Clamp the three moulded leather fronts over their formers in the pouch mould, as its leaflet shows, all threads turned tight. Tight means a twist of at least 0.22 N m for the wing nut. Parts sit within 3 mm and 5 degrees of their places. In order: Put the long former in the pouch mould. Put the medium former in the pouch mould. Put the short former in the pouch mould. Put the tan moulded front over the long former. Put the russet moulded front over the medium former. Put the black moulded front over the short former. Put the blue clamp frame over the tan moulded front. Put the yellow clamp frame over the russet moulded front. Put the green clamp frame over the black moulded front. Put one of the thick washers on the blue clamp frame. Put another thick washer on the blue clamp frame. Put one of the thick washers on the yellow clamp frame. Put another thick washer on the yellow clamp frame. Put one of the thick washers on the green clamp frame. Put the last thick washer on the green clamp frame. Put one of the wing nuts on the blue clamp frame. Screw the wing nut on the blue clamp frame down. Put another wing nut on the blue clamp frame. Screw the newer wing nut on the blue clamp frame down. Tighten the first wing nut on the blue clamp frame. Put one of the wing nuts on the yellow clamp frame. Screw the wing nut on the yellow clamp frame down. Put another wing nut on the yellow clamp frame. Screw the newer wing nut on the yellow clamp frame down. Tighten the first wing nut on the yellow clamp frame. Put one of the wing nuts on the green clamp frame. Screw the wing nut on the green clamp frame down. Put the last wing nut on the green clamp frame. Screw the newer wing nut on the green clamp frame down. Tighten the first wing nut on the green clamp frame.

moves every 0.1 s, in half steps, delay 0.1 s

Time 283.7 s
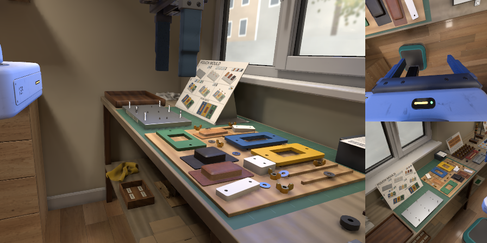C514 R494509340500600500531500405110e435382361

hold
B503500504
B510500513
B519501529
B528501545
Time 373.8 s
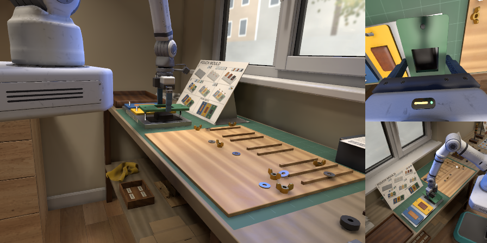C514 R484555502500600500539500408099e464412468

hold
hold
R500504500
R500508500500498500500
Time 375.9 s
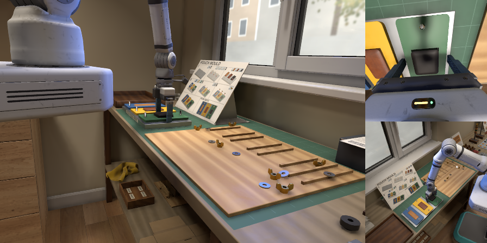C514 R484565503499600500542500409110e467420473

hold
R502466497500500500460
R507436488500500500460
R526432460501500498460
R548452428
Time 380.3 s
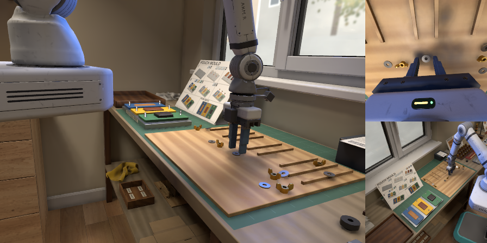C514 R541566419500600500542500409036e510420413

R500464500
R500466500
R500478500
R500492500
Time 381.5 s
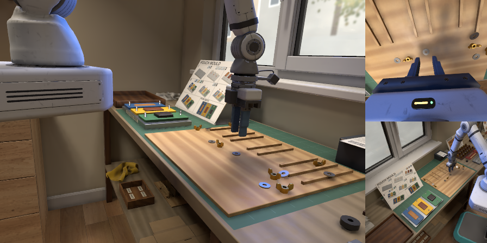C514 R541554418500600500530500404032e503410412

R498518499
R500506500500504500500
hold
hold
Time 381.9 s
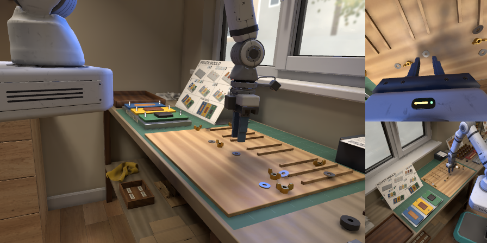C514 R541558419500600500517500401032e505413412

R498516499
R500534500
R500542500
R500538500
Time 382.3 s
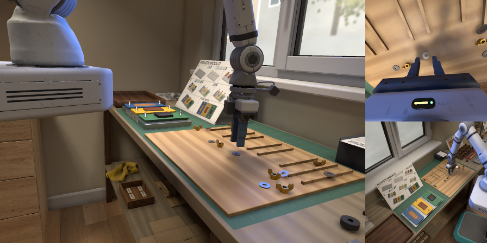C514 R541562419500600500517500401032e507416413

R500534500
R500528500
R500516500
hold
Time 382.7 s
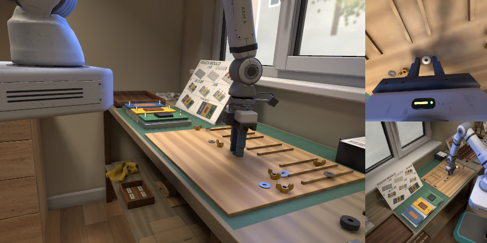C514 R541569419500600500517500401032e511422413

hold
R500502500500500500468
hold
hold
hold
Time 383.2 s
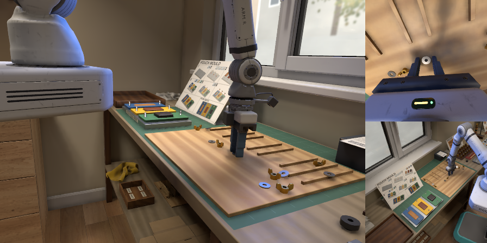C514 R541569419500600500517500401027e511422414

hold
hold
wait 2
R500468500
R496434505
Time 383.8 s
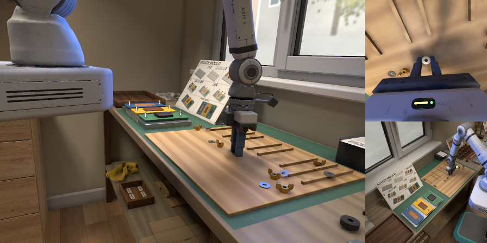C514 R541569418500600500517500401022e511422414

R483414519
R467416540
R451438563
R440462580
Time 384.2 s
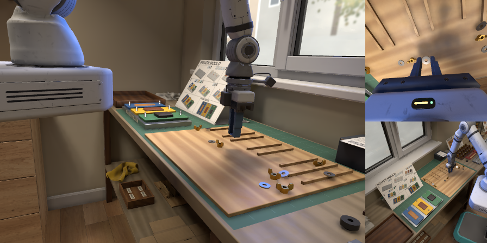C514 R537554423500600500517500401022e502409415

R433484587
R431494589
R430500590502500501500
R432500591
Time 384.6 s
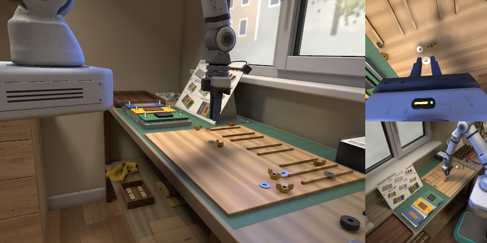C514 R524549440500600500517500401022e492403427

R432500591
R430500590
R430500590
R431500589
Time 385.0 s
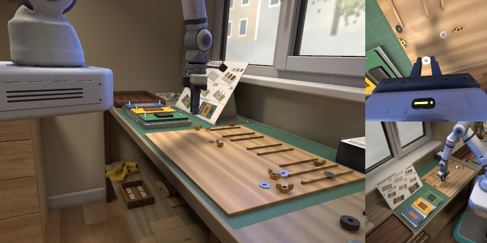C514 R510549459500600500517500401022e484403441

R433500590
R433500590
R430500590
R430500590
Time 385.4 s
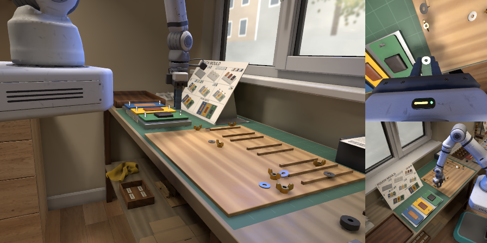C514 R498549476500600500517500401022e473403453

R430500590
R431500589
R431498589
R431498589
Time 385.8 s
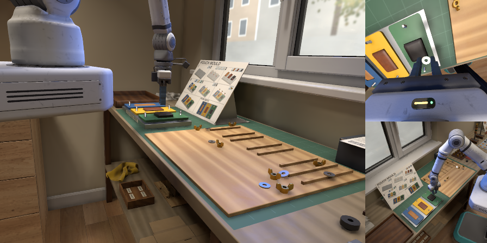C514 R481549497500600500517500401022e462406463

R431500589
R431500589
R431500589
R430498590
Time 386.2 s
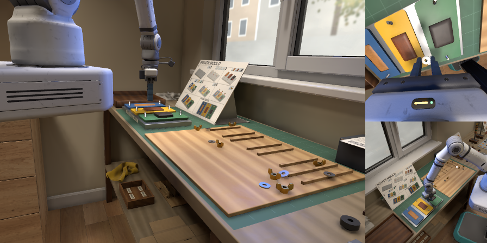C514 R467549516500600500517500401022e451410472

R431498589
R433498590
R431500589
R434500585
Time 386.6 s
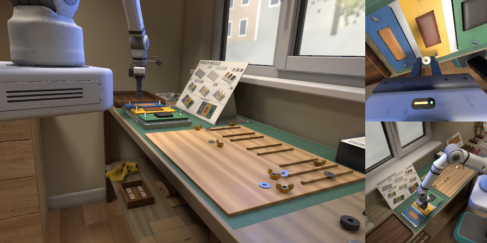C514 R453549535500600500517500401022e441416479

R445502571
R458504554
R478504528
R493502509
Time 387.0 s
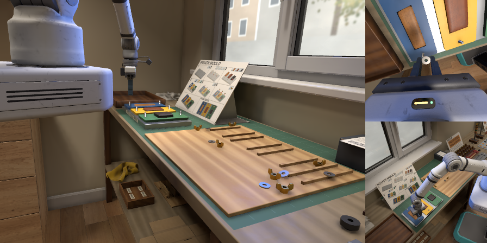C514 R441549550500600500517500401022e434424485

hold
hold
R500514500
R500528500
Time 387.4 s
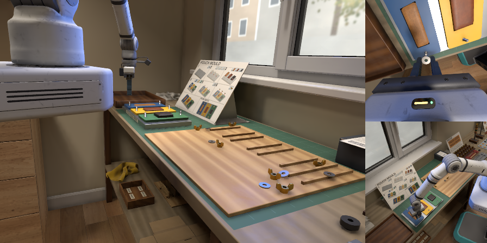C514 R440550552500600500517500401022e433425486

R502536501
R502536501
R500528500
R501522498
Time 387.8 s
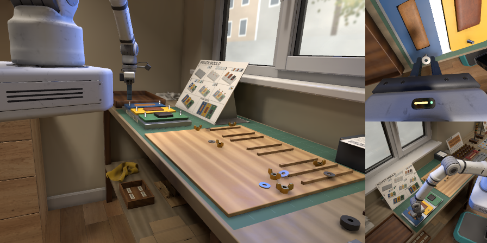C514 R441556552500600500517500401022e434430488

R500518500
R500516500
R498516499
R498516499
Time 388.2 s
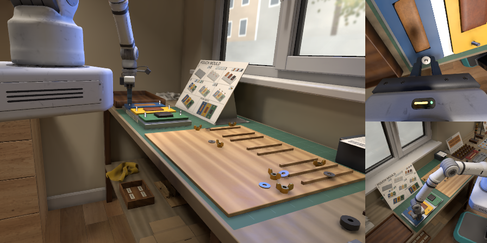C514 R441561552500600500517500401022e434433489

R500510500
hold
hold
hold
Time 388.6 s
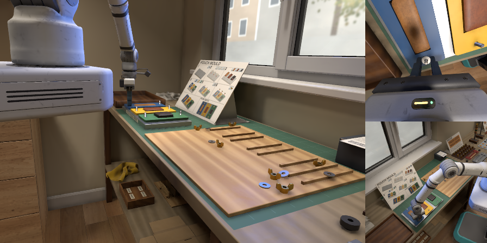C514 R441563552500600500517500401022e434434490

hold
R500500500500500500510
hold
hold
hold
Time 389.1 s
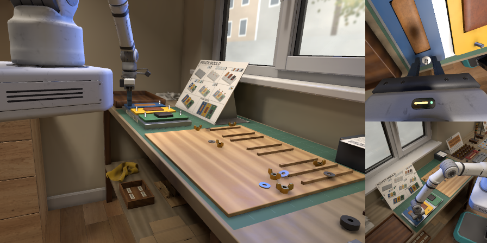C514 R441563552500600500517500401032e434434490

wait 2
R505468494500498500500
R512440484500496500500
R534440456500490500500
R558466428500486500500
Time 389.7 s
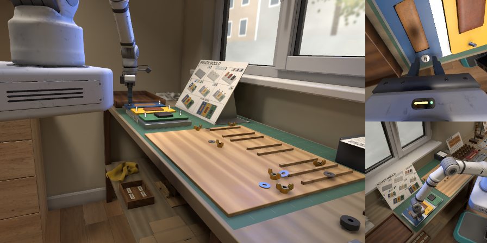C514 R442557550500600500519500402032e434429488

R570486415500482500500
R573494412500482500500
R573498409498482499500
R573500409498482499500
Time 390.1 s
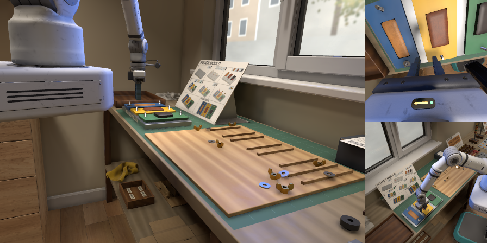C514 R453552536500600501529501404032e443418480

R571500411500482500500
R571500411500482500500
R573500409498482499500
R571500411498482499500
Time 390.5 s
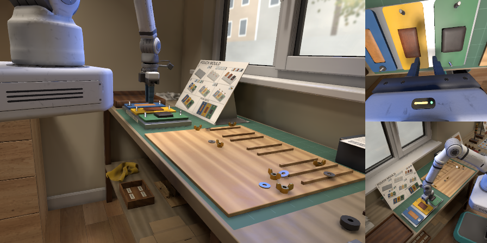C514 R470552515499600501542501409032e453412473

R571500411497482500500
R571500411498480499500
R573500409498480499500
R573500409500482500500
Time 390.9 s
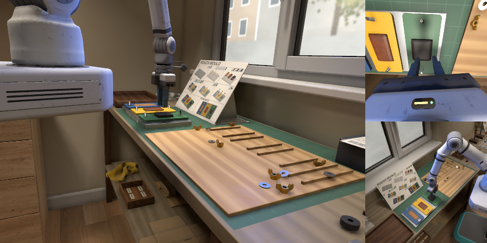C514 R485552496499600500555501416032e465408464

R573498412500482500500
R573498412498482499500
R571500411498482499500
R573500409498482499500
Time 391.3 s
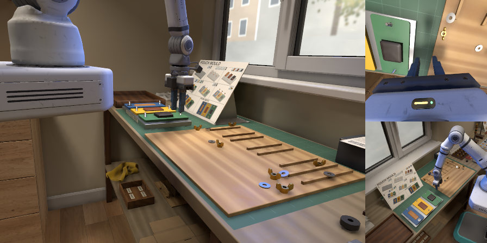C514 R500552477499600501565501424032e477406453

R573500409498482499500
R571502411498482499500
R571506411500482500500
R569512414500482500500
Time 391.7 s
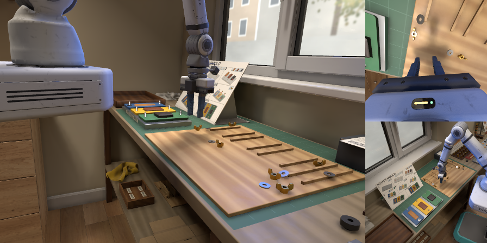C514 R515552458499600500575501434032e488406440

R554524433498486499500
R536532457498490499500
R516526479
R508510493
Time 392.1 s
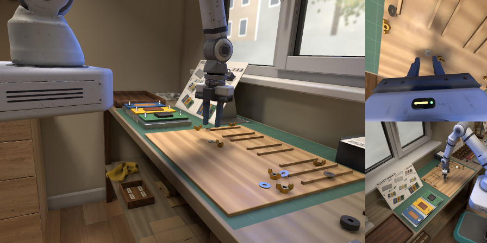C514 R526557444499600500581501442032e497410431

hold
hold
R499516502
R499532502
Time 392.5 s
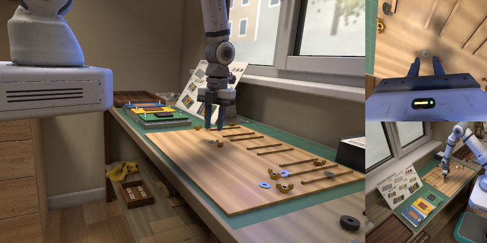C514 R527558443499600500582501442032e498412431

R497540500
R497538500
R499534502
R500528500
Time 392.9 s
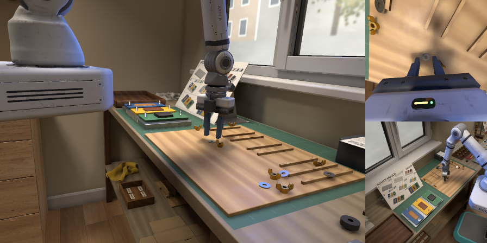C514 R526565443499600500582501442032e502417433

R500518500
hold
hold
R500502500500500500468
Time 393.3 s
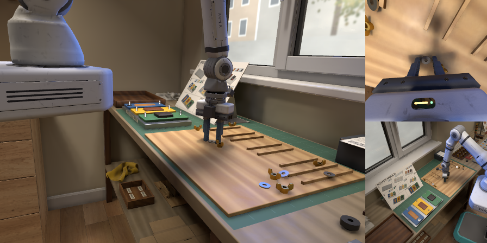C514 R526569443500600500582500442032e504421434

hold
hold
hold
hold
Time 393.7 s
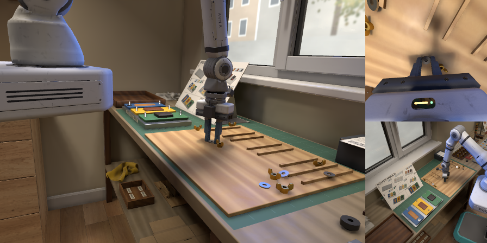C514 R527569443500600500582500442023e504421434

hold
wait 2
R499468502
R496432505
R488410526
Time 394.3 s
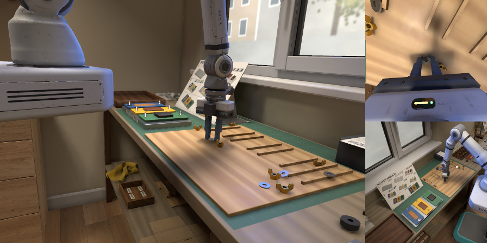C514 R527565444500600500582500442023e503419433

R476416550
R467440578
R461464596
R458484604
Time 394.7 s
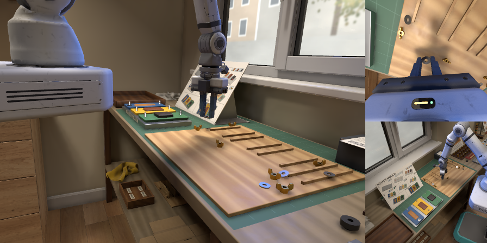C514 R521550456500600500582500442023e491406436

R456496605
R455500607
R455500607502502501500
R455500607
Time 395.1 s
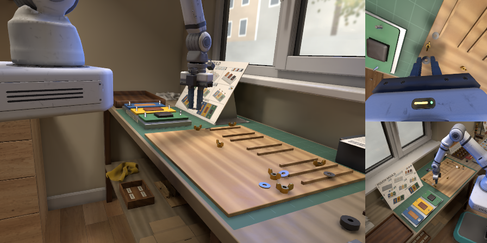C514 R514549475500600499582500442023e482407448

R456500605
R456500605
R455498607
R455498607
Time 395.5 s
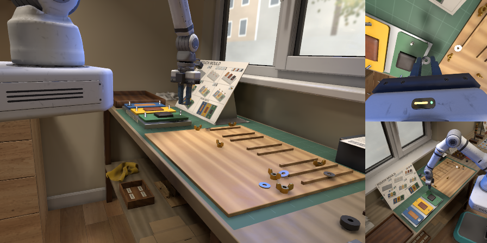C514 R503549501500600500581500441023e474411460

R456500605
R456500605
R455500607
R454500606
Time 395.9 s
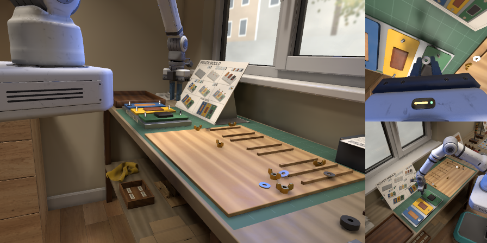C514 R494549523499600500581500441023e466417471

R455500604
R456498605500502500500
R456498605
R455500607
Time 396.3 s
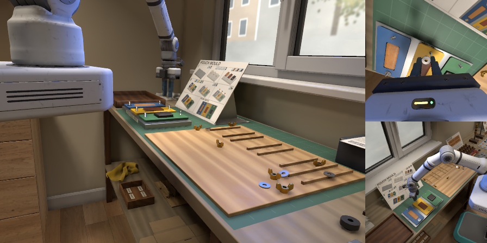C514 R486549543499600499581500441023e459427480

R456500603503500500500
R464502586
R474504563
R486504535
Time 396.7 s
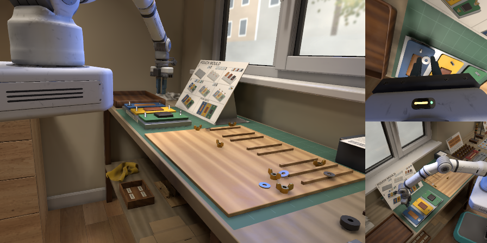C514 R477549565500600500581500441023e453441488

hold
hold
hold
R500514500
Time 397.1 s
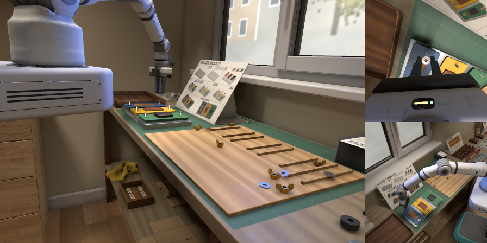C514 R476550568500600500581500441022e452446490

R501530498
R501538498
R500534500
R500528500
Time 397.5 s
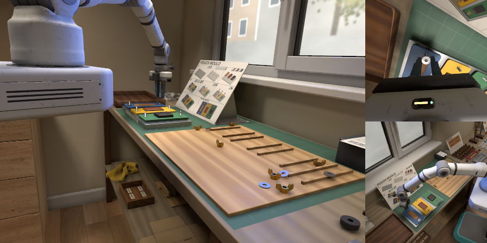C514 R476556568500600500581500441022e452449491

R500522500
R500518500
R500516500
R500516500
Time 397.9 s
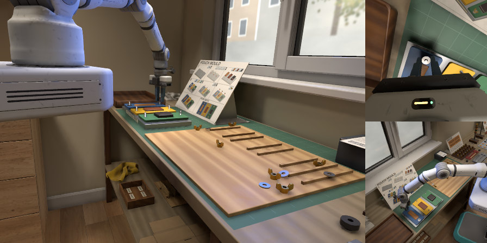C514 R476560568500600500581500441022e453453492

R500516500
hold
R500502500
hold
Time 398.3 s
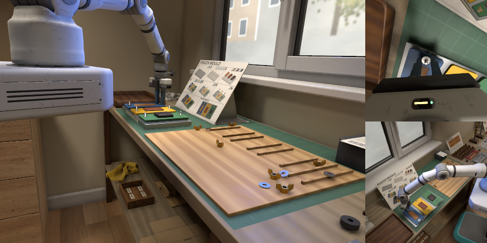C514 R476563568500600500581500441022e453455492

hold
R500500500500500500510
hold
hold
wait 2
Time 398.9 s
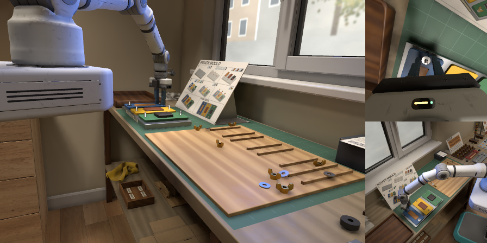C514 R476563568500600500581500441030e453455492

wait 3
R503468492
R510440480500502500500
R531440450500504500500
R550466420500506500500
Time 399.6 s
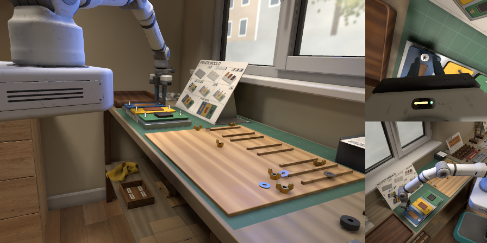C514 R477557566500600500580500440032e453449491

R561486405500508500500
R563494402499508502500
R561498401499508502500
R560500402498508499500
